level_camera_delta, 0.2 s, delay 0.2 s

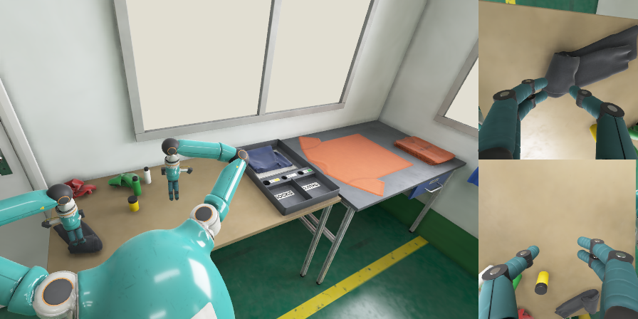R -229 775 870, 0 100 -1, 20 -1 -98, 59, tips 0 -39 145, 12 37 147, -12 38 147. L -549 835 653, -4 99 11, -48 -12 87, 33, tips 0 26 146, 12 -24 147, -12 -24 147. Base. Camera 1727, 5 55 83, 100 -8 0

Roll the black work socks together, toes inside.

R500500500500500500501t500500500i500500500m500500500 L503525490509526505501t500500500i500500500m500501500 B500500500
